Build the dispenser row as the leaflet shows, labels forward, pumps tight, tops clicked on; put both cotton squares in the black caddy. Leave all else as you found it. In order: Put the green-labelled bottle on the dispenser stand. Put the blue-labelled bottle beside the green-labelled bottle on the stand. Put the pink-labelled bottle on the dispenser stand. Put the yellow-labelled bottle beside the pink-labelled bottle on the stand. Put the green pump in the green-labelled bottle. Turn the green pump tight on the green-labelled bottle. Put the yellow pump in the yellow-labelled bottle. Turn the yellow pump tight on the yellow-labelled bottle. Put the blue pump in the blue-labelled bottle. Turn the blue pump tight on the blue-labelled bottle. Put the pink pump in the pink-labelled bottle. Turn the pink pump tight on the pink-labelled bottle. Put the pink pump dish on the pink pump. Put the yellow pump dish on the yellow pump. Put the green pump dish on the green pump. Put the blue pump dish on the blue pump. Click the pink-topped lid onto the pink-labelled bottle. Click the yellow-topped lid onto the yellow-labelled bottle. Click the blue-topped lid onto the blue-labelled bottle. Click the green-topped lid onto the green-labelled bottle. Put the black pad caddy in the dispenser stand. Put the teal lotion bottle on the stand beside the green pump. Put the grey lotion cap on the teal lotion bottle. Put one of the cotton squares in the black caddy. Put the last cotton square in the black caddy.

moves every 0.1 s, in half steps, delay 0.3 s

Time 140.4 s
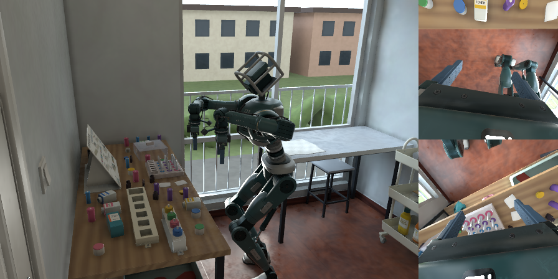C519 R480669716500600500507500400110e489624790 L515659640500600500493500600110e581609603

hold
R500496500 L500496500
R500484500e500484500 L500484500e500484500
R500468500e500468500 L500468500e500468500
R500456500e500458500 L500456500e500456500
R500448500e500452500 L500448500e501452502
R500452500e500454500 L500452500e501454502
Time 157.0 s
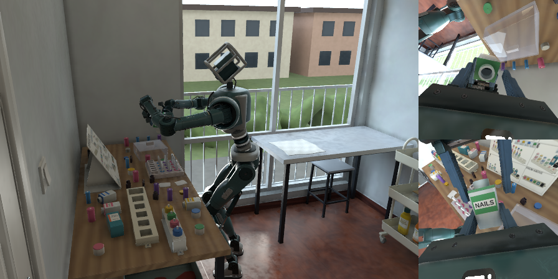C519 R420663777474557422405500532045e483643876 L420657776518582555405500532066e447631683

hold
L500500500500500500464
hold
hold
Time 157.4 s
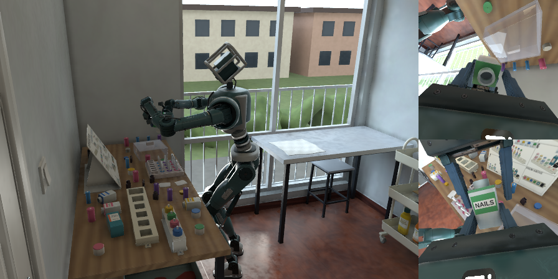C519 R420663777474557422405500532045e483643876 L420659777518582554405500532066e447631683

hold
hold
hold
hold
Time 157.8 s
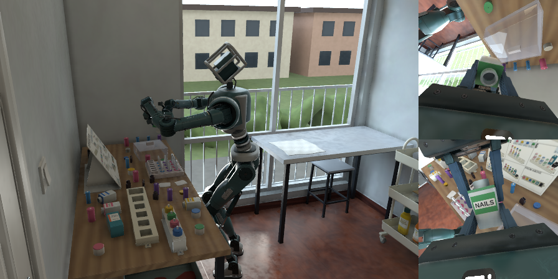C519 R420663778474557422405500532045e483643876 L420659777519582554405500532046e447631683

hold
R505500497500498500517
hold
hold
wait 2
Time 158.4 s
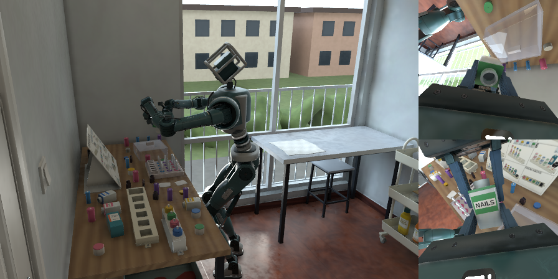C519 R420663778474557422405500532051e483643876 L420659777519582554405500532045e447631683

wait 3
R503494508
R505488518
R511478531
R514470541
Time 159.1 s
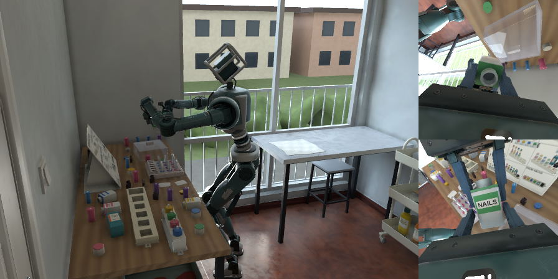C519 R420663777474557422405500532062e483643876 L420659777518582554405500532045e447631683

R515466550502500499500 L501502490
R516470554502502496500 L501504476499502503500
R516482561508508490500 L499510443495508508500
R517498570517516482500 L500516412492512513500
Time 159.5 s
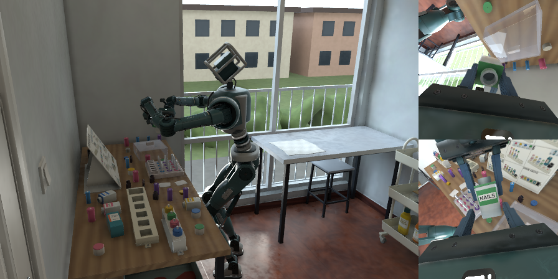C519 R423658785474557422405500532062e487641881 L420659776518582554405500532045e447631683

R514514581523526473500 L500522390491514515500
R515526593530536469500 L503526379489516517500
R516530599533540469500e530462521 L502526375488518518500
R518530601534542471500 L501524376488518518500
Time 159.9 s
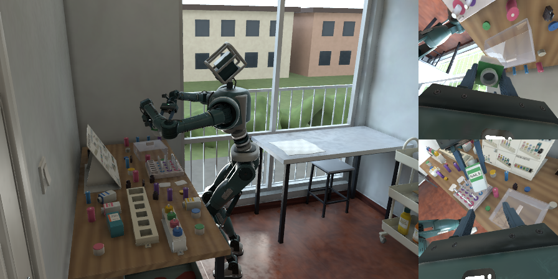C519 R426654797474564428408505538062e494635887 L420661765516584551407496537045e450632675

R515528597531544475500 L501524376488518515500
R516526595531544478500 L501524376487518513500e559486436
R514524596531546482500 L500524379487516513500
R517526596532548487500 L500520386488516515500
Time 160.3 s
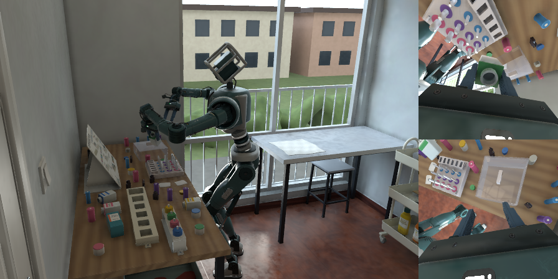C519 R430661821473586456428512568062e501628892 L420667735509591541415486550045e461632658

R515522593531546492500 L500522383487518513500
R515520586529542493500 L500522379487518513500
R511516564522532498500 L500524379487518513500
R507510543516522499500 L499524374484518513500
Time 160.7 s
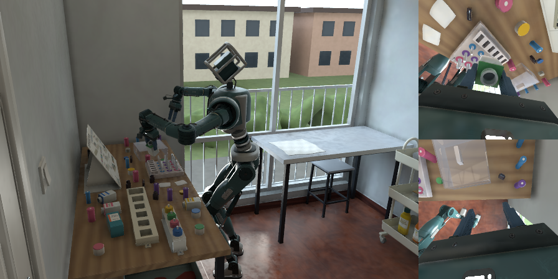C519 R433666842474596487457501590062e506625894 L420672709504595532424482562045e474629645

R505506523 L501524373484518513500
L501522376486518511500
R500500500500500500500 L500520383486518511500
L500520386485518510500
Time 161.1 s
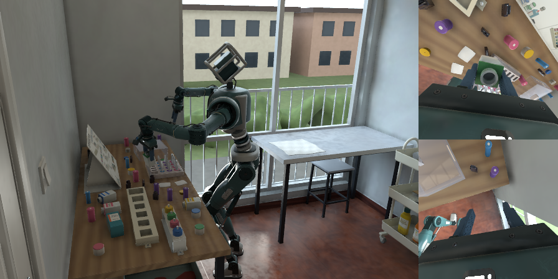C519 R436669854475597507478487597062e509625895 L420677682499598522435483574045e487627637

L500522383485518510500
L501522376485518510500
L501522376485520510500
L501522376482520509500
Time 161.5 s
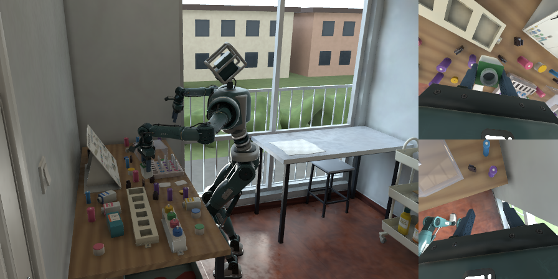C519 R436669855475597507478487597062e510625895 L420682656493599512447486584045e497624633

L501522376482518509500
L500520386484518508500
L501518409487514506500
L499514439491510504500
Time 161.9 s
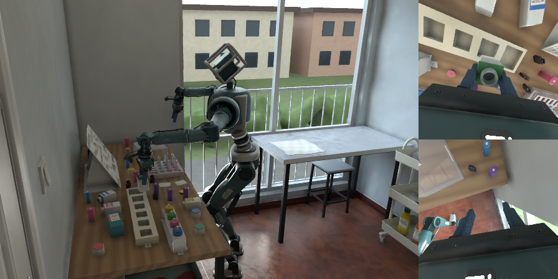C519 R436669855475597507478487597062e509625895 L421687628488599502460493592045e502622632

L498508471
L499506491
L500504500498500501500
hold
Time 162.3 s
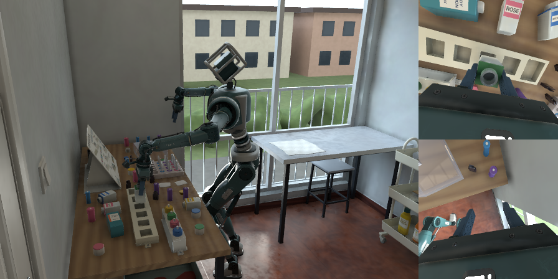C519 R436669855475597507478487597062e509625895 L421690611484599495469500595045e502623632

hold
hold
hold
L498502501
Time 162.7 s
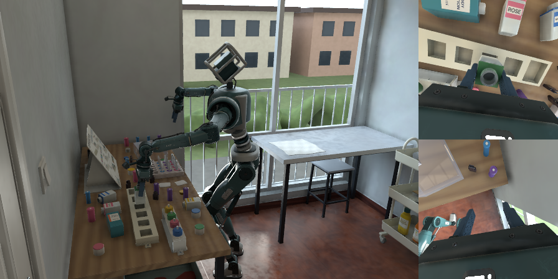C519 R436669855475597507478487597062e509625895 L421691610483598494470500595045e502623632

L496504500
L496510500500502500500
L497514502
L498516501
L498518501
L498524501
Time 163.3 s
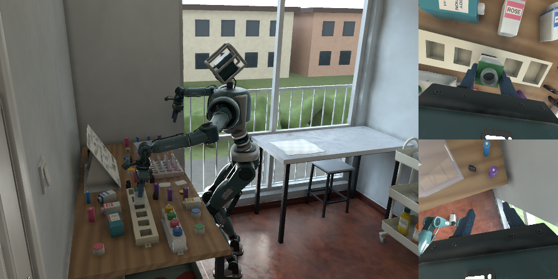C519 R436669855475597507478487597062e509625895 L420693610483598495470500596045e501624632

L500528500499502498500
L500530500
L502540499e489506502
L500546500499500498500e492502503
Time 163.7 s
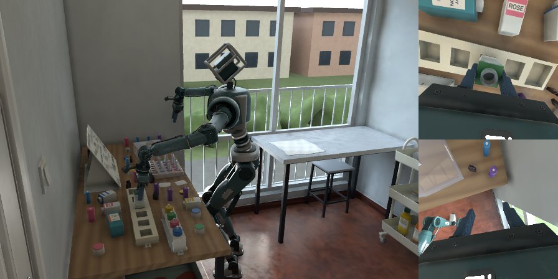C519 R436669855475597507478487597062e509625895 L420697611483598495470500596045e500625632

L501550502
L501548502
hold
hold
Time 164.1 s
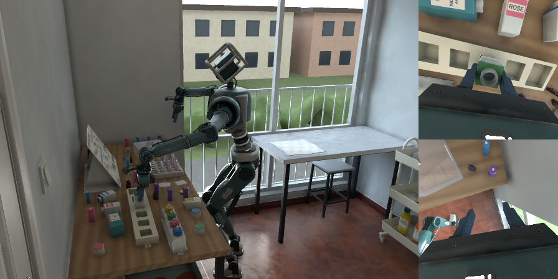C519 R436669855475597507478488597062e509625895 L420698611481598496471498596045e499625632

hold
L503534501
L503526501
L503508501
L503490501
L503474501
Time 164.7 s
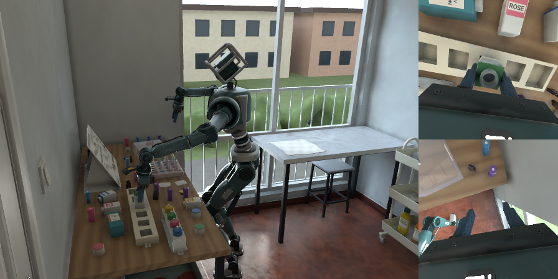C519 R436669855475597507478488597062e509625895 L419699611481598496470498596046e499625632

L501460502
L501468502
L500482500
hold
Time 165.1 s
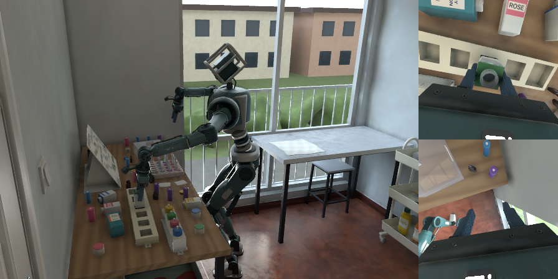C519 R436669855475597507478487597062e509625895 L420696611484599495471500596046e500624632

hold
L500502500
hold
hold
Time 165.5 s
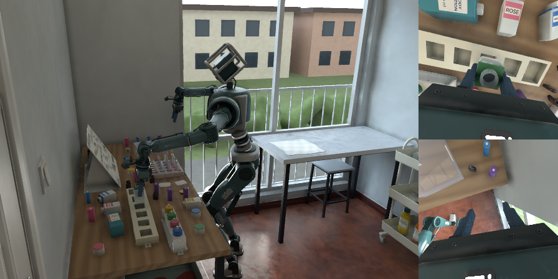C519 R436669855475597507478487597062e509625895 L420691611484599495471500596046e501623632

L500502500
hold
hold
hold
L500506500501500497500
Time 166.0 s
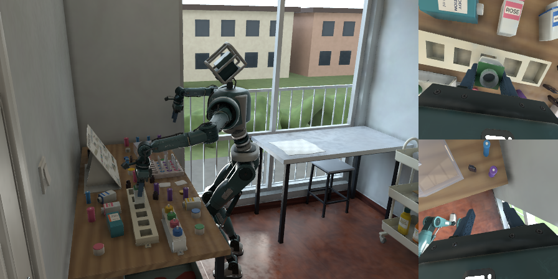C519 R436669855475597507478487597062e509625895 L420692611484599495471500596046e501623632

L499512498501500494500
L499516498501502490500
L499518498502502489500
L497518499502500492500
L500516500501500494500
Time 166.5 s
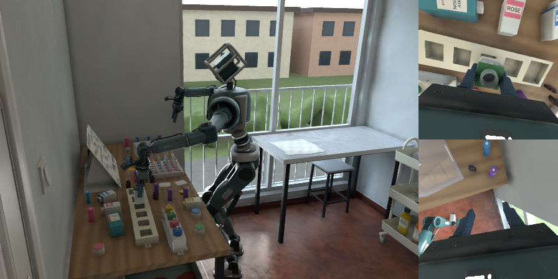C519 R436669855475597507478487597062e509625895 L420693611486599495471501596046e499624632

L500514500
L499512498499500498500
L494508499
L493504500
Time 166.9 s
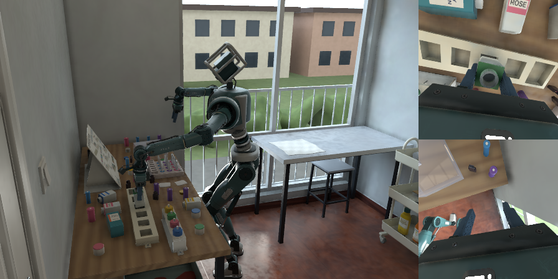C519 R436669855475597507478487597062e509625895 L419697610492600496472501596046e494626634

L494504499499500503500
L496504498499500506500
L499506498498500508500
L500508500497500509500
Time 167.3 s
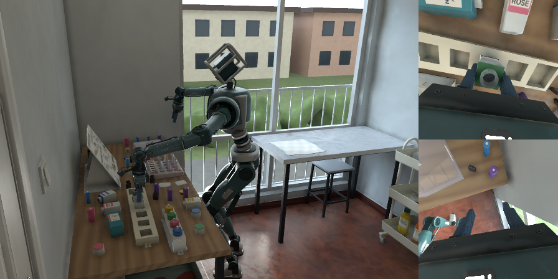C519 R436669855475597507478487597062e509625895 L419699610493600496472502596046e493627635

L502510499498500511500
L503510501498500511500
L503514501497500509500
L503516501498500508500
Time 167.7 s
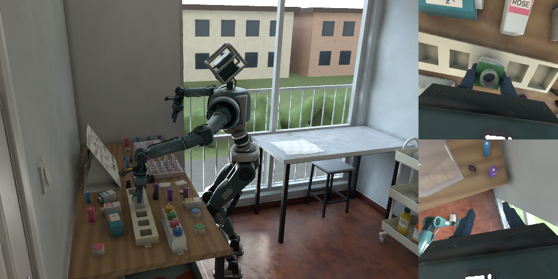C519 R436669855475597507478487597062e509625895 L419700610489599495471502596046e495627634

L503518501
L501516502
L500510500
L500504500
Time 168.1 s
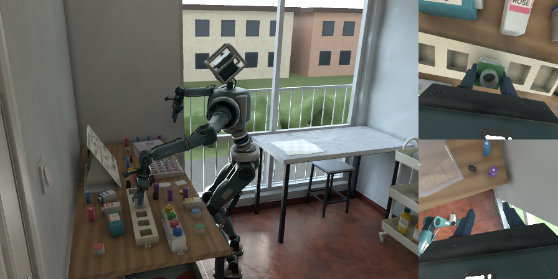C519 R436669855475597507478487597062e509625895 L420703610482598493471502596046e499626633

hold
hold
L500504500500500500510
L500504500500500500509
hold
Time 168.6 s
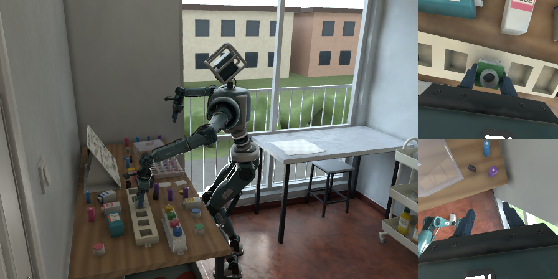C519 R436669855475597507478487597062e509625895 L420705610481598493471501596046e499626633

hold
hold
hold
L500490500
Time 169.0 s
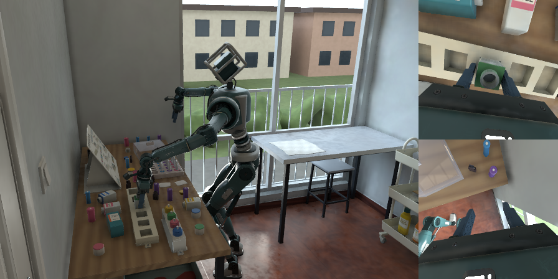C519 R436669855475597507478487597062e509625895 L420705610481598493471501596055e499626633

L500476500
L500456500
L500444500499504498500
L494442506494516499500
L484448515490530499514
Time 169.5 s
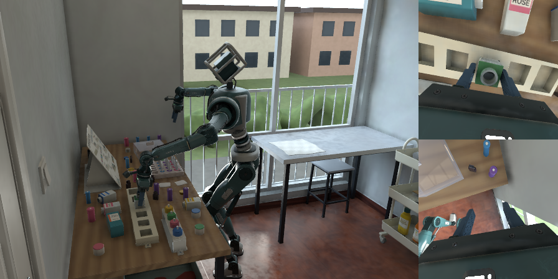C519 R436669855475597507478487597062e509625895 L420702611481598493471501596055e499625632

L471460526484550498500
L462472534479568497500
L455478541476580496500
L450482544472588494500
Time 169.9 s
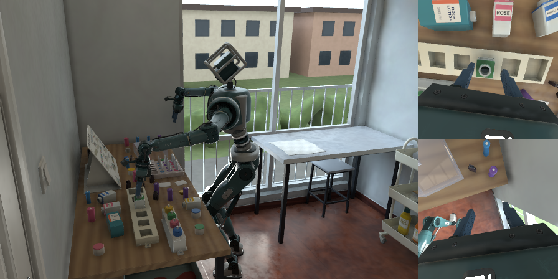C519 R436669855475597507478487597062e509625895 L417690613480598491487507599064e501623632

L447488546468592492500
L447494546466590491500
L445498548467590490500e459506517
L447502546466590488500
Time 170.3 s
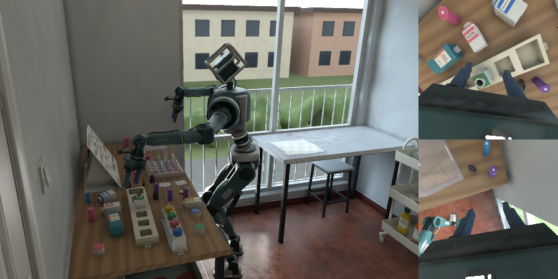C519 R436669855475597507478487597062e509625895 L407685622477596485547524585069e496625633

L450510544464590485500
L455522541463588483500
L459532536464584485500
L463538531466580484500
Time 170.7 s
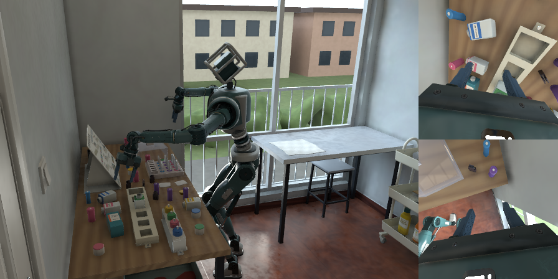C519 R436669855475597507478487597062e509625895 L395685632472594478590533528069e487627637

L465542530464580481500
L466542529464576481500
L473536525471560485500
L482524516482538490500
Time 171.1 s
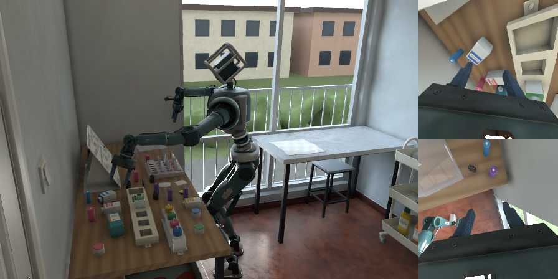C519 R436669855475597507478487597062e509625895 L387692639469591472590519461069e479630642

L490512507491518497500
L495506503497506499500
hold
hold
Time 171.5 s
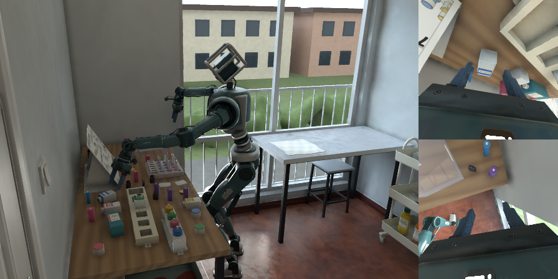C519 R436669855475597507478487597062e509625895 L381699644466588468569500428069e473634647

hold
L497506499
L494514494500498500500
L489526490
L486534490500498500500
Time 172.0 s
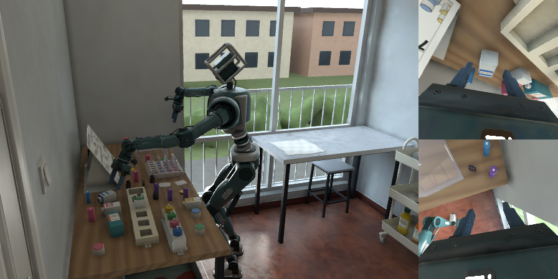C519 R436669855475597507478487597062e509625895 L381699644466588468568500427069e472634647

L485534488
L488532489
L490530488
L490528488
